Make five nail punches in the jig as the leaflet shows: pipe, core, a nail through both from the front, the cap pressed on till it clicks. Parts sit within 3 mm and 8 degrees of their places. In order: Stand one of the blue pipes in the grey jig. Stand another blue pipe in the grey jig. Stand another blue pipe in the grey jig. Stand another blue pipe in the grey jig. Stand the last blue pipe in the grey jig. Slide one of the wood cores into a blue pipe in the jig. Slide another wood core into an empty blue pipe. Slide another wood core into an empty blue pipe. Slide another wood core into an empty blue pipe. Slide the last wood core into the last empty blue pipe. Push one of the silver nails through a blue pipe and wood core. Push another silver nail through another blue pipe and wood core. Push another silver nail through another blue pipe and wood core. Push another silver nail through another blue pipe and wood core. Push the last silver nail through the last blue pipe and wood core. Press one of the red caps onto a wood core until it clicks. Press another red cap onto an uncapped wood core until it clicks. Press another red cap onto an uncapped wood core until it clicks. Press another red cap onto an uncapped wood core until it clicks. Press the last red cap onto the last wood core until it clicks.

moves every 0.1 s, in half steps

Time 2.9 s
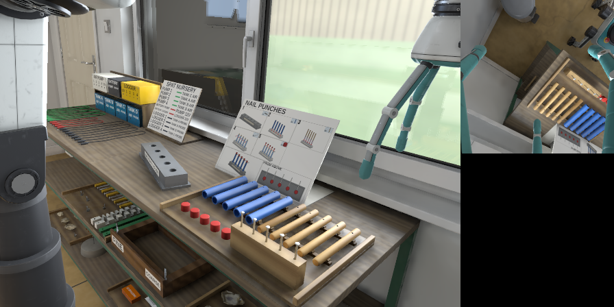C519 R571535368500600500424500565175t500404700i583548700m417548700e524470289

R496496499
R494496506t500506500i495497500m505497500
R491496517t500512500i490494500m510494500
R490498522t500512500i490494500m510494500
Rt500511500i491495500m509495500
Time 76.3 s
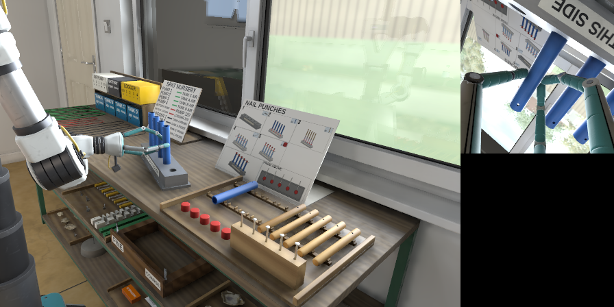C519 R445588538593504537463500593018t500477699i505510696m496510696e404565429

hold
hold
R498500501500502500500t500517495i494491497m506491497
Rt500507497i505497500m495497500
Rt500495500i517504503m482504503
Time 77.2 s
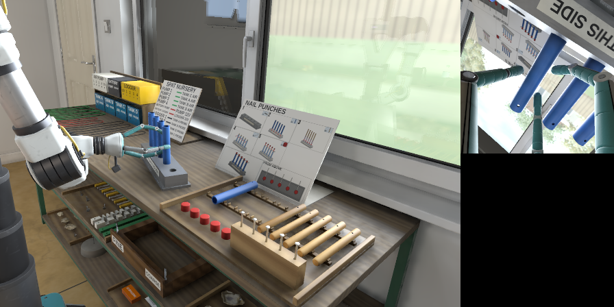C519 R445588538593505536464500593054t500467700i529517700m471517699e404565429

Rm501499500
R484496495i498499500
R462492486m501500500e493504492
R447470477498500501500
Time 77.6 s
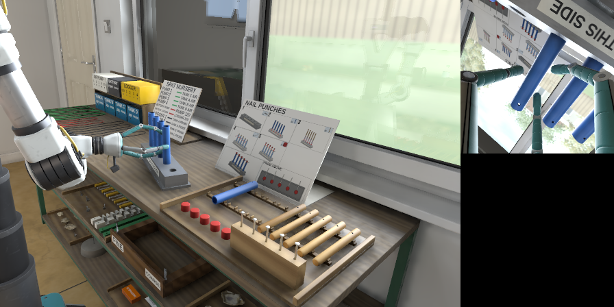C519 R443588537593505536464500593052t500468700i528516700m472516700e403565429

R448434472497500503500
R467398473494500508500
R493372477493500511500e521496479
R521364481488500516500e531492486
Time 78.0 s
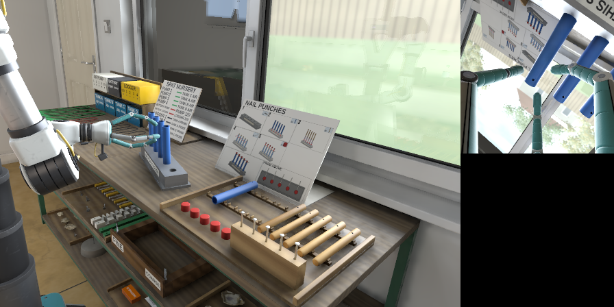C519 R437575533593510536464501593052t500468700i528516700m472516700e403566424

R547372477484500522500e539490492
R567400473478498530500
R580434467473498535500
R586470465472496540500
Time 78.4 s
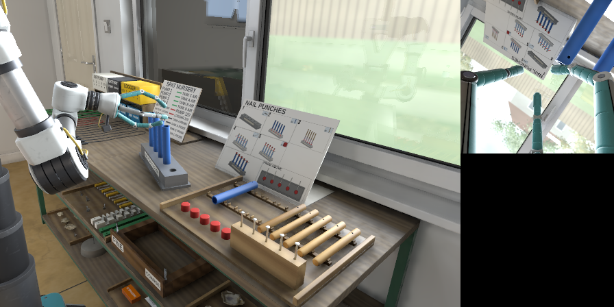C519 R447559529590528535462506592052t500468700i528516700m472516700e410564423

R588498465472496540500
R589522464473494542500
R589536464473494542500
R589546464473494542500
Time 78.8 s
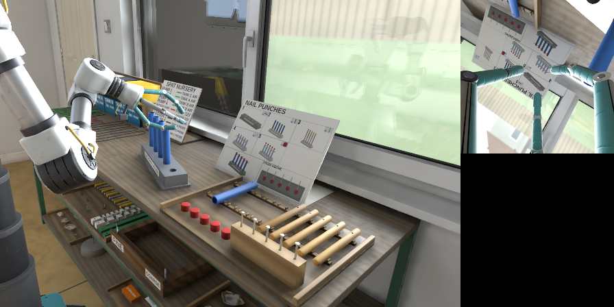C519 R461563522579553531457511590052t500468700i528516700m472516700e415562420

R592550466473492542500e552476486
R592552466474492544500
R594552465474492544500
R594552465474490544500
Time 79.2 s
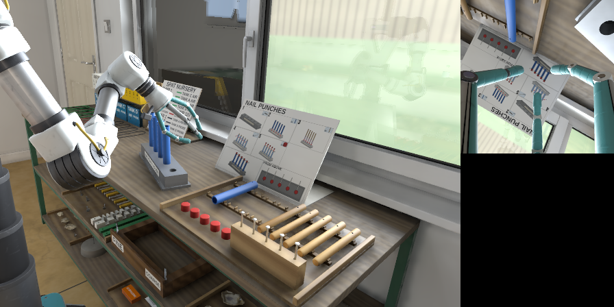C519 R474572517565572525452513586052t500468700i528516700m472516700e424559418

R594554465474490544500
R594554465476488545500
R594554465476488545500
R594556465479488546500
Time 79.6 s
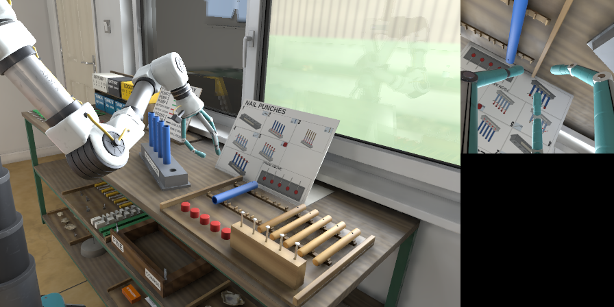C519 R488582511543589516443513581052t500468700i528516700m472516700e433553420

R594556467479488546500
R593556467481490546500
R589552469482490543500
R577546472486490536500
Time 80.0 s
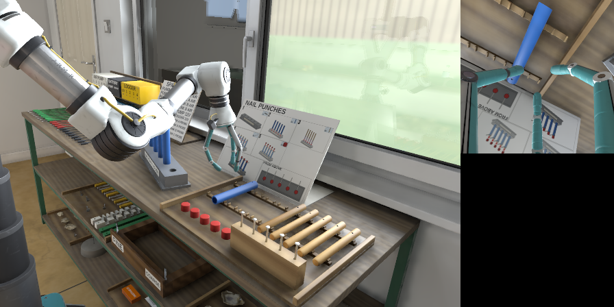C519 R504594504515599505435506576052t500468700i528516700m472516700e444543426

R562536477488492529500
R541524483493494519500
hold
R507502496499498504500
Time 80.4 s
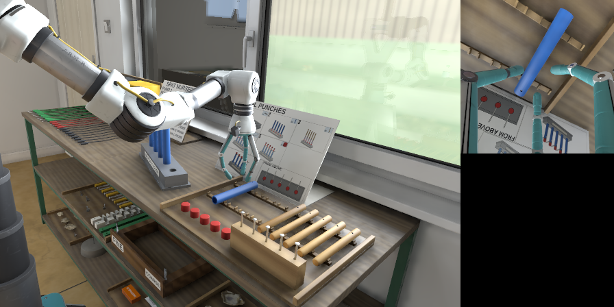C519 R512600500500600500432500573052t500468700i528516700m472516700e449535433

hold
hold
hold
R496522501t500502500i498499500m502499500
